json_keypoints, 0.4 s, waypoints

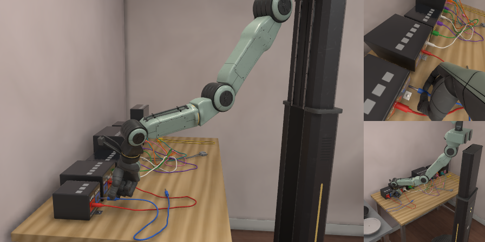R 689 152 35, 39 33 -86, -28 -85 -45, 0, tips 23 42 129, 25 66 131, 8 54 76, -13 52 68. Base. Camera 646 1164 525, -18 -96 -20, -98 18 1
{"arm": {"points": [642.9, 112.2, 138.2, 692.3, 160.2, 39.5, 686.7, 143.3, 30.5], "thumb": [22.7, 41.6, 128.5], "index": [24.6, 66.4, 130.9], "middle": [8.4, 53.8, 75.5], "ring": [-13.3, 51.7, 67.5]}, "base": [0.0, 0.0, 0.000]}

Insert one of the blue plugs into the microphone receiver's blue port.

{"arm": {"points": [644.9, 111.1, 138.1, 694.3, 159.2, 39.4, 688.7, 142.2, 30.4], "thumb": [23.6, 47.7, 126.5], "index": [25.7, 60.9, 128.1], "middle": [8.3, 53.8, 75.5], "ring": [-13.3, 51.1, 68.4]}, "base": [0.2, 0.0, -0.001]}
